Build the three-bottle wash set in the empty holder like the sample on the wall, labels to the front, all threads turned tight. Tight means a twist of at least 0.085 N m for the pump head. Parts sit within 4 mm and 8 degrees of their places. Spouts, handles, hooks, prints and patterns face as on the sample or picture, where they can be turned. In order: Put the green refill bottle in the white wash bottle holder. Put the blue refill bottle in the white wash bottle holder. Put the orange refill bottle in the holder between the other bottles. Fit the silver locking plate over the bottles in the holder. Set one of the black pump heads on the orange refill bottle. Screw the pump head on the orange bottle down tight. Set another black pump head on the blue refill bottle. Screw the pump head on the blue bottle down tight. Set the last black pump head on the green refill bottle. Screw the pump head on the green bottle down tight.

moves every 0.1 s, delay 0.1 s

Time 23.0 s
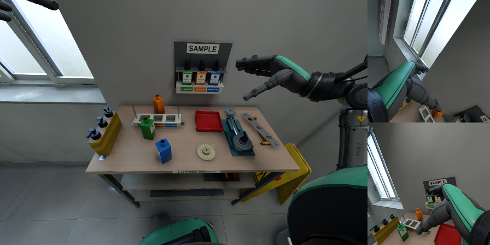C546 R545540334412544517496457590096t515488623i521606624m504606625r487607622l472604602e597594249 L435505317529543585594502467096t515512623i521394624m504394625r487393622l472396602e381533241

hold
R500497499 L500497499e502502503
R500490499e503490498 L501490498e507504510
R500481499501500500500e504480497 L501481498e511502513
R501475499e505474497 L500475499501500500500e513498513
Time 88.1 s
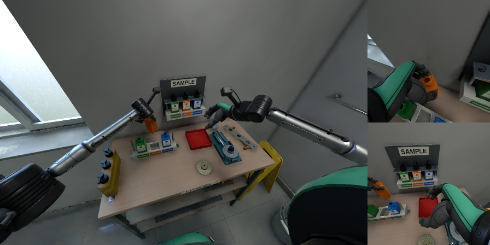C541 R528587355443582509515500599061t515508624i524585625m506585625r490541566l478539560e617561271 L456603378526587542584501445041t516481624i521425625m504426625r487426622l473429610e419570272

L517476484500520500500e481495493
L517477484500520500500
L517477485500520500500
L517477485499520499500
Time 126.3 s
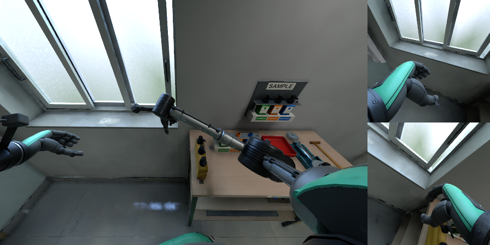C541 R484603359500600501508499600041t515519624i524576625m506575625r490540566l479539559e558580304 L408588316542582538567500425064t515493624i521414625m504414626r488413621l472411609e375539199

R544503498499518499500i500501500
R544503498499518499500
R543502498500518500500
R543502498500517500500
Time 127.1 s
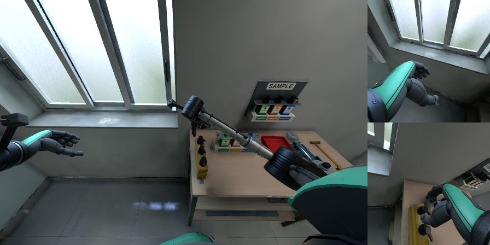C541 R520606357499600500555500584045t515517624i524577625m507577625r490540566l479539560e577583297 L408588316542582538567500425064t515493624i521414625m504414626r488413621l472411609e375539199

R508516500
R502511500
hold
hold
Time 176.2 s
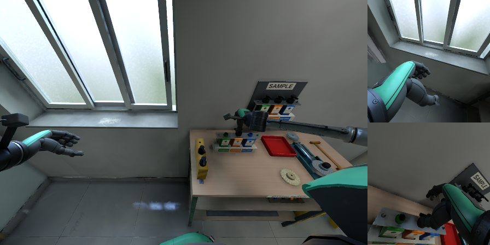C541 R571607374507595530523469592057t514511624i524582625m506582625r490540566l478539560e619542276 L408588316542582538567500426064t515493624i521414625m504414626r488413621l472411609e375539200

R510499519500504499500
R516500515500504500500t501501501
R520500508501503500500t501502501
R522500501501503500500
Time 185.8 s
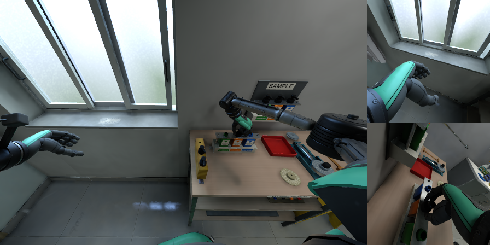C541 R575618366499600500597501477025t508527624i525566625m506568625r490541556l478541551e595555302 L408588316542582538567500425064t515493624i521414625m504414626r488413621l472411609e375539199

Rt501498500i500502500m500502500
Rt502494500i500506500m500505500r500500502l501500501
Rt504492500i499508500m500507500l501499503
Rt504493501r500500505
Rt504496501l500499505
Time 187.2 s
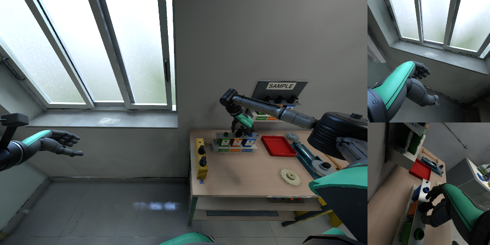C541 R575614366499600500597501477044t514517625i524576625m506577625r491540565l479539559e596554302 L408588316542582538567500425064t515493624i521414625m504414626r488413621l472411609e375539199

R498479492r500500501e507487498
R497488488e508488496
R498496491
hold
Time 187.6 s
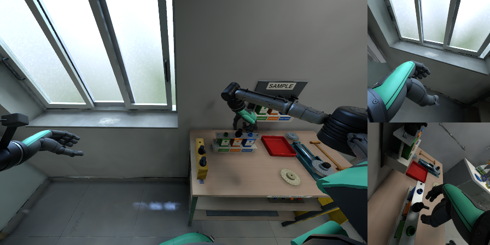C541 R574606363499600500597501477044t514517625i524576625m506577625r490540566l479539559e599550301 L408588316542582538567500425064t515493624i521414625m504414626r488413621l472411609e375539200

hold
hold
R498499499500497500500
R496498498500493500500
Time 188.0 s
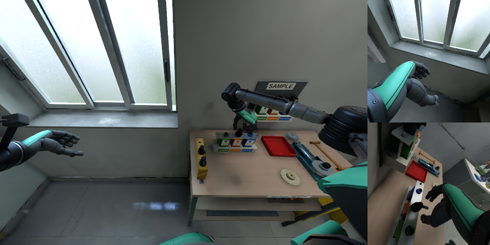C541 R574606363499600500597501477044t514517625i524576625m506577625r490540566l479539559e599549301 L408588316542582538567500425064t515493624i521414625m504414626r488413621l472411609e375539199

R494497497500489500500
R492497496500486500500
R491497496500484500500
R490497496500482500500
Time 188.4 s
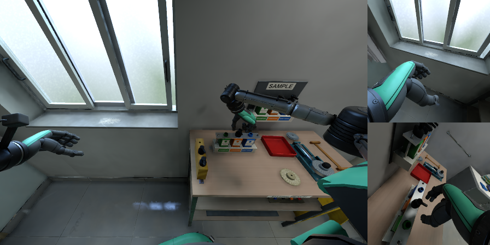C541 R571605361499600500600501494044t514517625i524576625m506577625r490540566l479539559e601548300 L408588316542582538567500425064t515493624i521414625m504414626r488413621l472411609e375539200

R490496496500481500500
R490496495500480500500
R490496495500480500500
R490497495500481500500
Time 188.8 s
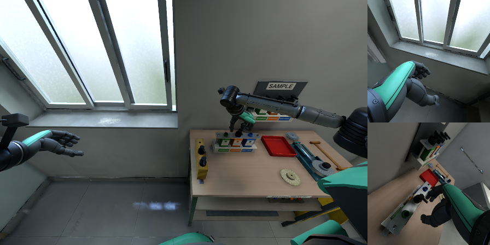C541 R567604360500600500598501522044t514517625i524576625m506577625r490540566l479539559e604547297 L408588316542582538567500425064t515493624i521414625m504414626r488413621l472411609e375539199

R489497496500481500500
R490496496500481500500
R490496496500480500500
R490496495500480500500
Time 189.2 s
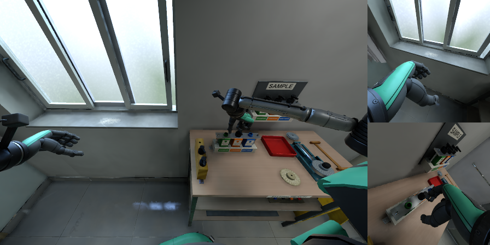C541 R563602358500600500588500548044t514517625i524576625m506577625r490540566l479539559e607546294 L408588316542582538567500425064t515493624i521414625m504414626r488413621l472411609e375539199

R489497495500481501500
R489496496500481501500
R490496496500481500500
R490496496500481500500
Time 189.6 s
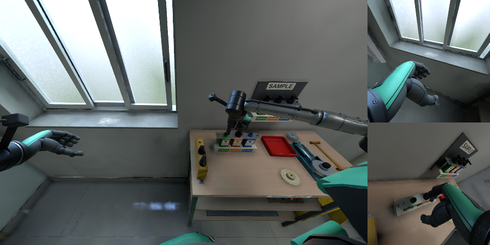C541 R558601356500600500570500571044t514517625i524576625m506577625r490540566l479539559e610545290 L408588316542582538567500425064t515493624i521414625m504414626r488413621l472411609e375539200

R490496495500481500500
R490496495500480500500
R490497495500480500500
R489498496500481501500
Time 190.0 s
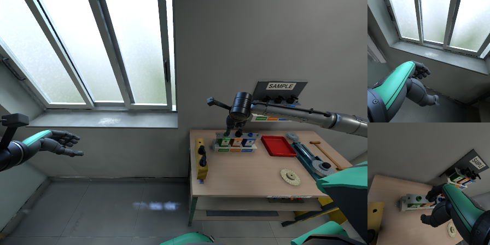C541 R554600354501600500547500588044t514517625i524576625m506577625r490540566l479539559e613543286 L408588316542582538567500425064t515493624i521414625m504414626r488413621l472411609e375539200

R490498496500481501500
R490498496500481500500
R490499495500481500500
R489499495500480501500
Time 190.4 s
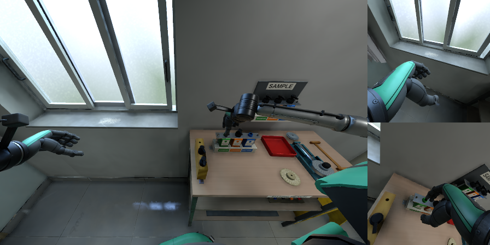C541 R549599353501600500520500598044t514517625i524576625m506577625r490540566l479539559e616542282 L408588316542582538567500425064t515493624i521414625m504414626r488413621l472411609e375539200

R489500495501480501500
R490500496501481500500
R490501496500481500500
R490501496500481500500
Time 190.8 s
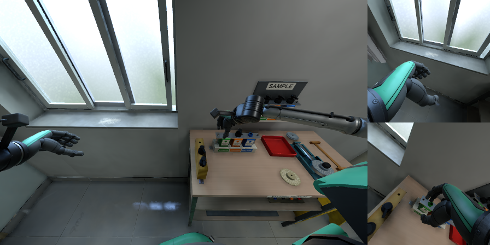C541 R545599351501600501492499600044t514517625i524576625m506577625r490540566l479539559e618540279 L408588316542582538567500425064t515493624i521414625m504414626r488413621l472411609e375539200

R490502496500481500500
R490503496500481501500
R490503496500480501500
R490502495500480500500
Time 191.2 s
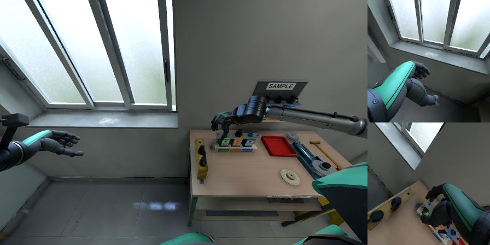C541 R541600349500600501464499593044t514517625i524576625m506577625r490540566l479539559e619540277 L408588316542582538567500425064t515493624i521414625m504414626r488413621l472411609e375539200

R489502495500481500500
R489502496500481500500
R490502496500481500500
R490502496500480500500
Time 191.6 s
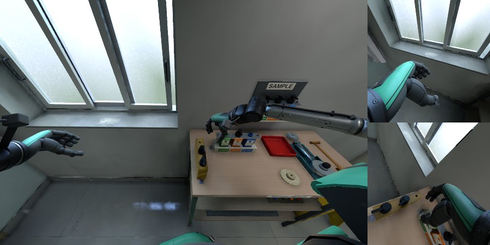C541 R536601347500600501439499579044t514517625i524576625m506577625r490540566l479539559e619540277 L408588316542582538567500425064t515493624i521414625m504414626r488413621l472411609e375539200

R489503496500480500500
R490503496500481500500
R490503495500481500500e496501508
R490503495500480500500e495498510
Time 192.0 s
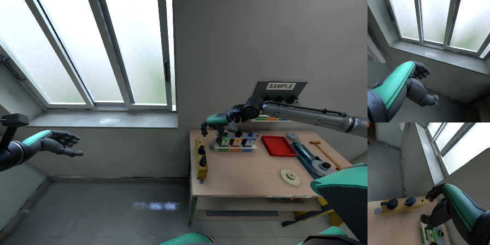C541 R532602346500600501419499559044t514517625i524576625m506577625r490540566l479539559e617541280 L408588316542582538567500425064t515493624i521414625m504414626r488413621l472411609e375539200

R490502496500480500500e494501510
R489502496500481500500
R490503495500481500500
R490502496500481500500
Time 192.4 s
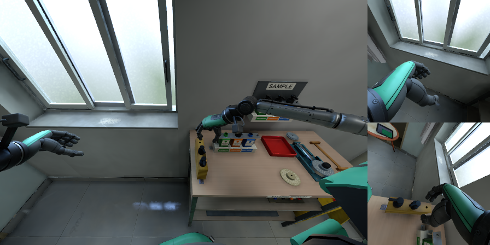C541 R527604344500600501406499534044t514517625i524576625m506577625r490540566l479539559e615542284 L408588316542582538567500425064t515493624i521414625m504414626r488413621l472411609e375539200

R490505496500481500500
R491509496500483500500
R494517498500489500500
R498525499
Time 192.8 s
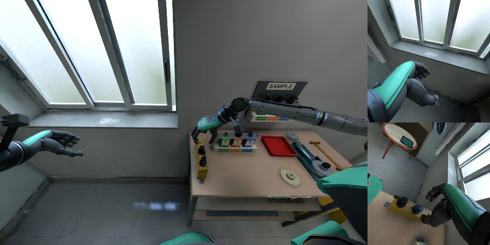C541 R523606342500600501400499509044t514517625i524576625m506577625r490540566l479539559e611544289 L408588316542582538567500426064t515493624i521414625m504414626r488413621l472411609e375539200

R500528499500499500500
R500526500
R500523500
R500520500
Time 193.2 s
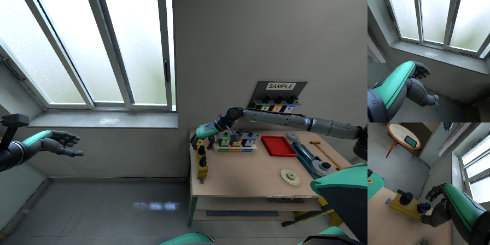C541 R523618342500600501400500507044t514517625i524576625m506577625r490540566l479539559e609548291 L408588316542582538567500425064t515493624i521414625m504414626r488413621l472411609e375539200

R500512500
hold
hold
hold
Rt501506500i500495500m500494500
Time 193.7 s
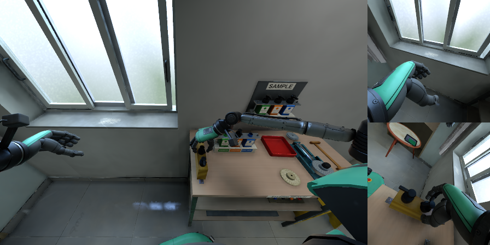C541 R523622342500600501400500507044t514517625i524576625m506577625r490540566l479539559e608550291 L408588316542582538567500425064t515493624i521414625m504414626r488413621l472411609e375539200

Rt501512500i500489500m500489500
Rt501504499i500499500m500499499
Rt501511497i499496499m500496498r500500498l500501498
Rt500503500i500496500m500496500r499500500l500500501
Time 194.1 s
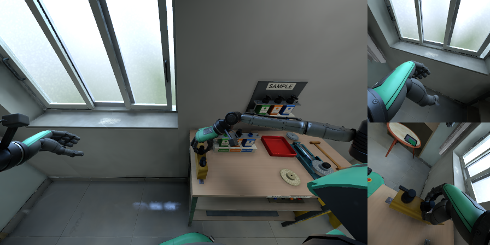C541 R523622342500600501400500507031t515525624i524570625m506571625r490540566l479539559e609550291 L408588316542582538567500425064t515493624i521414625m504414626r488413621l472411609e375539200

Rt500501501i500496501m500497501l500500501
Rt500498501i500501500m500502501r500500501
Rt501509498i499499499m500500499r500500499l500500499
Rt502518495i499495498m500494497r500500497l501500497
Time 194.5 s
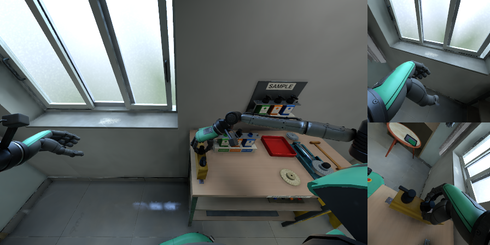C541 R523622342500600501400500507028t515526625i524569625m506569625r490540566l479539560e609550291 L408588316542582538567500425064t515493624i521414625m504414626r488413621l472411609e375539200

Rt501519494i499491498m499492497
Rt501516495i499489497r500500497l501500497
Rt501517495i499487497m500490497r500500497
Rm500490497l500500498
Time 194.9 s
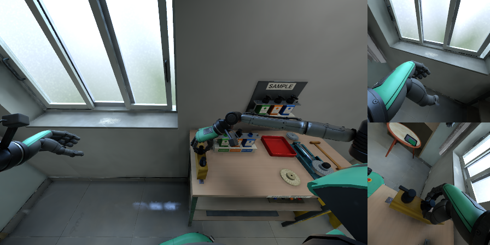C541 R523622342500600501400500507024t515530624i523569625m506568624r490540563l479539556e609550291 L408588316542582538567500425064t515493624i521414625m504414626r488413621l472411609e375539200

Rr500500497l500500498
hold
R500497500i498489497m500492497r500501497l500501498
R500490500
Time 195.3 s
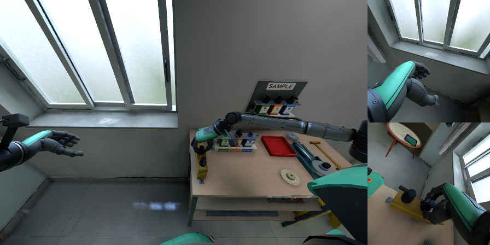C541 R523622342500600501400500507023t515529624i524568625m506567624r490540559l479539554e608550291 L408588316542582538567500425064t515493624i521414625m504414626r488413621l472411609e375539200

R500482500
R500475500t502519494i499489497r500501498l500501498
R500466499e505487497
R500456500
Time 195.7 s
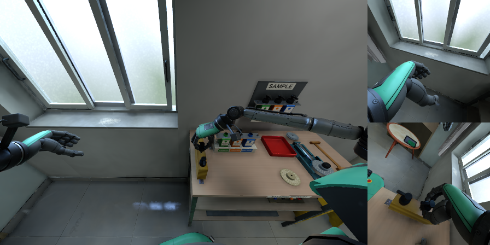C541 R523614342500600501400499507024t515529624i523568625m506567624r490541557l478541552e610548290 L408588316542582538567500425064t515493624i521414625m504414626r488413621l472411609e375539200

R502449500500501500500r500502499l500501499
R504445501499502500500
R513450504499506500500
R526460509500512500500
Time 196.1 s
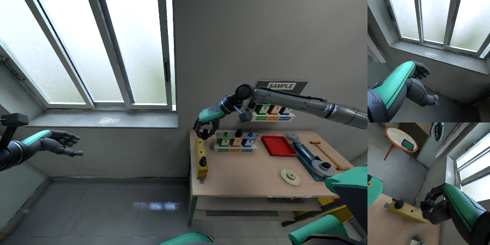C541 R524592342499600501400499509024t515529624i524568625m506567624r490543556l478542551e612542288 L408588316542582538567500425064t515493624i521414625m504414626r488413621l472411609e375539199

R537472513500517500500
R541484514499519500500
R541492515500519500500
R541496515500519500500
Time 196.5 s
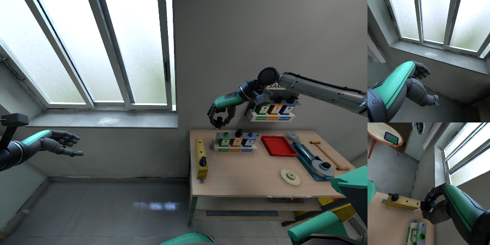C541 R539581347499600501406499533024t515529624i524568625m506567624r490543556l478542550e617538280 L408588316542582538567500425064t515493624i521414625m504414626r488413621l472411609e375539200

R541497515500520500500
R541498514500520500500
R542499514500519500500
R542500514500519499500
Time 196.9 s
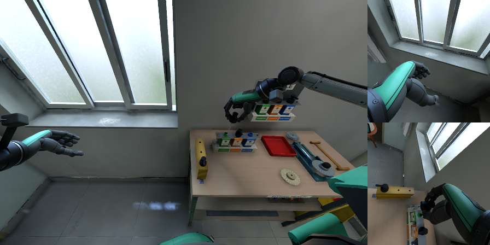C541 R557580353499600501419499559024t515529624i524568625m506567624r490543556l478542550e622536270 L408588316542582538567500425064t515493624i521414625m504414626r488413621l472411609e375539199

R541501515500520499500
R541501515500520500500
R541503514500519500500
R541506514500519500500
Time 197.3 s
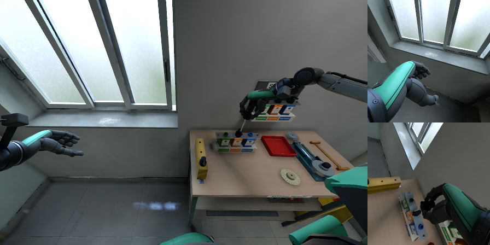C541 R575581360499600501439499579024t515529624i524568625m506567624r490543556l478542550e623534265 L408588316542582538567500425064t515493624i521414625m504414626r488413621l472411609e375539199

R539510513500518499500e502502495
R533514512500516499500
R524516509500512500500
R514519505500507500500
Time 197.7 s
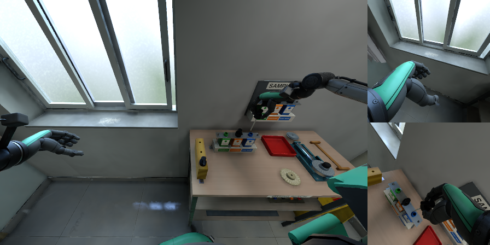C541 R590585365500600500460499592024t515529624i524568625m506567624r490543556l478542550e624534263 L408588316542582538567500425064t515493624i521414625m504414626r488413621l472411609e375539199

R507514503
R502507501
hold
R499499500500501500500
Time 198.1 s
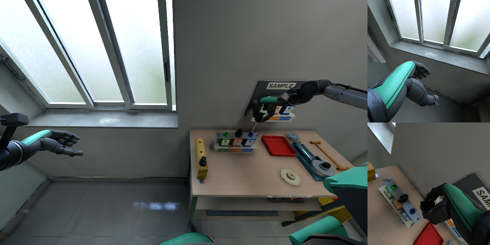C541 R593590366500600501464499593024t515529624i524568625m506567624r490543556l478542550e624534263 L408588316542582538567500425064t515493624i521414625m504414626r488413621l472411609e375539199

hold
hold
R500500499
R500501499
R500503500499501500500
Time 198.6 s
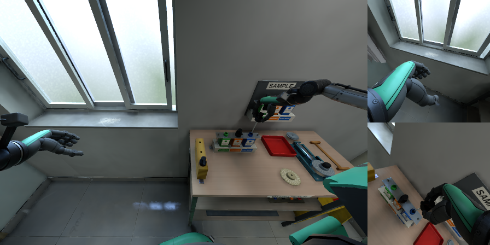C541 R592590366500600501465499594024t515529624i524568625m506567624r490543556l478542550e624534263 L408588316542582538567500425064t515493624i521414625m504414626r488413621l472411609e375539199

R500506501499502500500
R500509500
R501512500
R500514500
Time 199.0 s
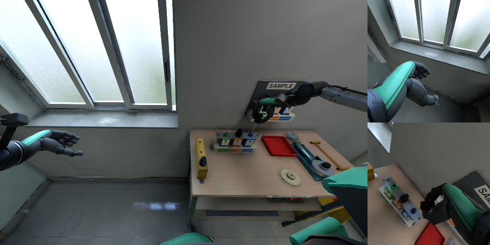C541 R592593366500600500467500594024t515529624i524568625m506567624r490543556l478542550e624535263 L408588316542582538567500425064t515493624i521414625m504414626r488413621l472411609e375539199

R500519500
R500525500
R500529500
R500529500
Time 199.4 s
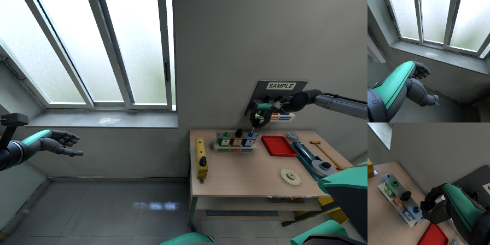C541 R593601366500600500467500594023t515529624i524568625m506567624r490543556l478542550e623535265 L408588316542582538567500425064t515493624i521414625m504414626r488413621l472411609e375539199

R500524500
R501517500
R500511500
R500507500
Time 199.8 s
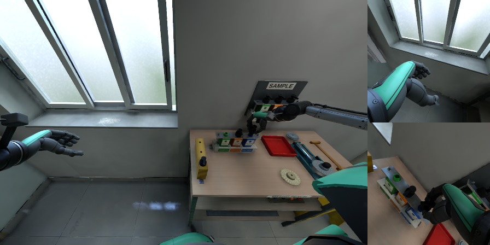C541 R593611366500600500467500594023t515529624i524568625m506567624r490543556l478542550e623537267 L408588316542582538567500425064t515493624i521414625m504414626r488413621l472411609e375539199

R500504500
R500503499
R500504500
R500504500
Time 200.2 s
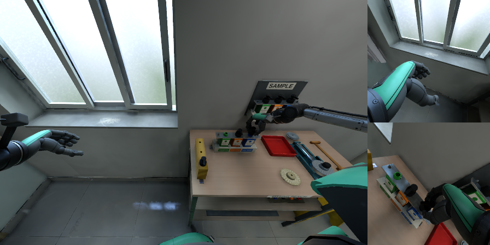C541 R593614367500600500467500594023t515529624i524568625m506567624r490543556l478542550e623537268 L408588316542582538567500425064t515493624i521414625m504414626r488413621l472411609e375539199

R500503500
hold
hold
R500501500
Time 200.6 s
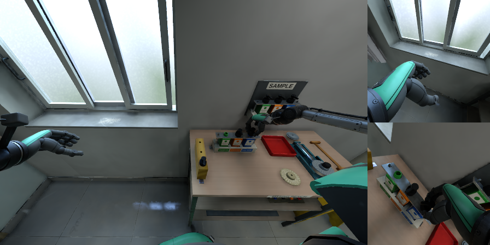C541 R593615367500600500467500594024t515529624i524568625m506567624r490543556l478542550e622537268 L408588316542582538567500425064t515493624i521414625m504414626r488413621l472411609e375539199

R500502500
R500503500
hold
R500503500
R500503500500502500500
R500504499499513500500
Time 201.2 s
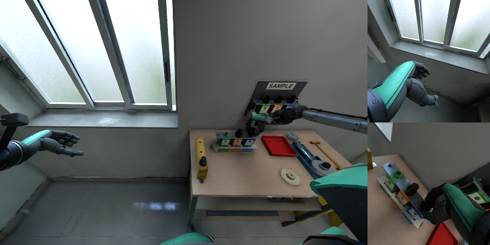C541 R593615367500600500467500594023t515529624i524568625m506567624r490543556l478542550e622537269 L408588316542582538567500425064t515493624i521414625m504414626r488413621l472411609e375539200

R500504499499526500500m500493498
R499504499499532500500
R499504499499537500500
R500504500499544500500
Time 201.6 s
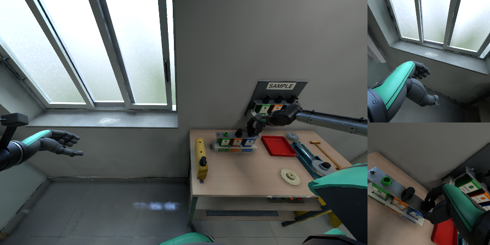C541 R593615367499600499502501600023t515529624i524568625m507567624r490543556l478542550e623537268 L408588316542582538567500425064t515493624i521414625m504414626r488413621l472411609e375539200

R500504500500541500500
R500503500501525499500
hold
hold
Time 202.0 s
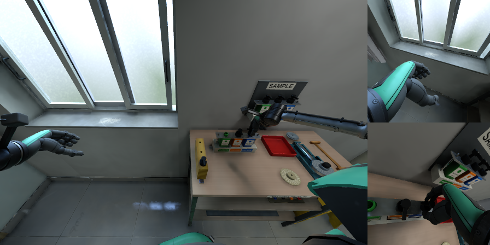C541 R593615366499600501546500589023t515529624i524568625m507567624r490543556l478542550e621539273 L408588316542582538567500425064t515493624i521414625m504414626r488413621l472411609e375539200

R500503500499500500500
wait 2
Rt502512497i499493499m500496499
Rt500502500i500499500m500499500
Rt500499500i500501500m500501500
Rt500499500i500502500m500502500
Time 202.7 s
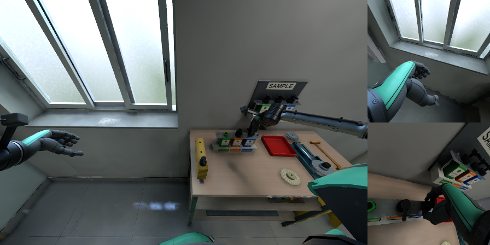C541 R592615367499600500547500588025t515527624i524568625m507567625r490543556l478542550e621539273 L408588316542582538567500425064t515493624i521414625m504414626r488413621l472411609e375539200

Rt500499500i500502500m500502500
Rt500498500i500503500m500503500
Rt500491500i500507500m500507500r500498502l501499502
Rt501484500i500512500m500513501r500499504l500499503
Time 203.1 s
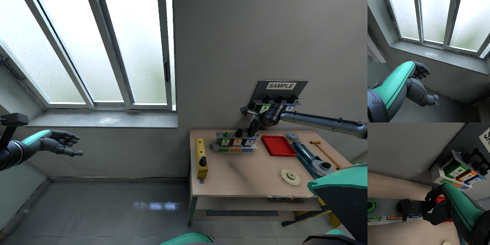C541 R592616366499600500547501588031t514525624i524571625m507570625r490543556l478542551e621540273 L408588316542582538567500425064t515493624i521414625m504414626r488413621l472411609e375539199

Rt501487500m500510501r500497505l501498506
Rt500493500r500499506l500499503
hold
Rm500501500r500500504l500500502
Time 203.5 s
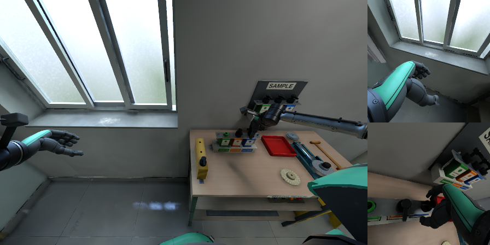C541 R592616366499600500547501588055t515511624i524582625m507581626r490540562l478540556e621540273 L408588316542582538567500425064t515493624i521414625m504414626r488413621l472411609e375539199

hold
Rr500500502
R500497500500499500500l500500502
R500491500500497500500
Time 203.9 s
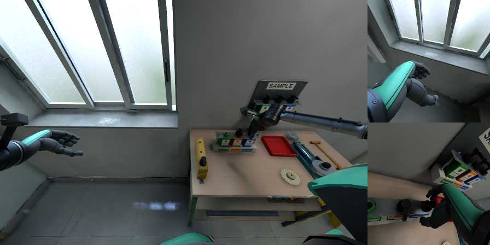C541 R592616366499600500546501589056t515511624i524582625m507582625r490540565l478540557e621540273 L408588316542582538567500425064t515493624i521414625m504414626r488413621l472411609e375539199

R500485500500495500500
R500479500501493500500l501499501
R500476500501492499500
R500478500500493499500
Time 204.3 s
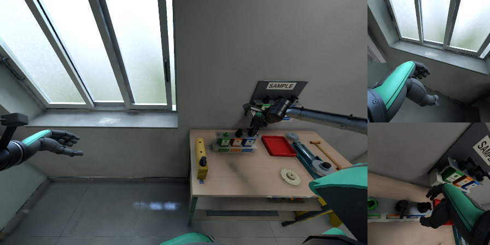C541 R592609366499600501539500592056t515511624i524582625m507582625r490540566l479539559e622538271 L408588316542582538567500425064t515493624i521414625m504414626r488413621l472411609e375539199

R500484500500488500500
R500493499500474500500
R501498499500462500500e504498486 Le500500501
R501500500500459500500
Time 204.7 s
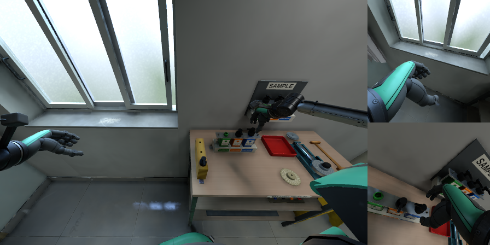C541 R592604366500600500512500599056t515511624i524582625m507582625r490540566l479539560e623535266 L408588316542582538567500425064t515493624i521414625m504414626r488413621l472411609e375539199

R501499501501461501500
R501500501501462500500
R501500501501462500500
R498499501502469501500
